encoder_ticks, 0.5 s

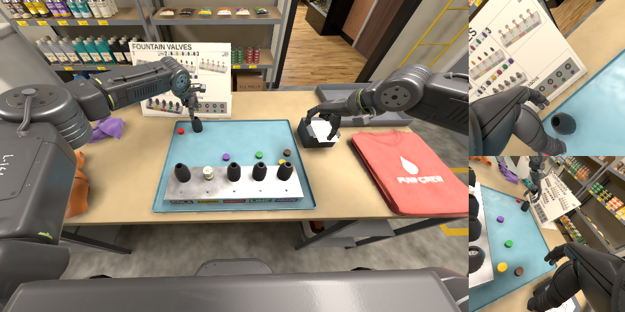R joints 122 74 -122 117 92 -49 9, 486 -266 175, 0 0 -100, 83 56 0, 65, tips 12 0 104, 20 78 106, 6 78 105, -8 34 56, -18 33 50. L joints 93 25 -103 64 79 -60 44, 672 147 98, -18 0 -98, -98 0 18, 65, tips 13 0 104, 20 -78 106, 5 -78 105, -8 -34 56, -18 -33 50. Torso joints 665. Base. Head -1 53. Camera 128 -3 527, 60 -1 -80, -2 -100 0
3440,2887,665,3383,3093,1489,2156,65,12,0,104,20,78,106,6,78,105,-8,34,56,-18,33,50,3105,2336,880,2779,2947,1363,2552,65,13,0,104,20,-78,106,5,-78,105,-8,-34,56,-18,-33,50,665,0,0,2048,2032,2651

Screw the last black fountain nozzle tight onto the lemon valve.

3440,2887,665,3383,3093,1489,2155,66,12,0,104,20,79,105,6,79,105,-8,34,56,-18,33,50,3050,2325,873,2752,2915,1410,2560,55,13,-6,104,20,-76,106,5,-74,105,-8,-34,56,-17,-33,50,665,0,0,2048,2032,2651
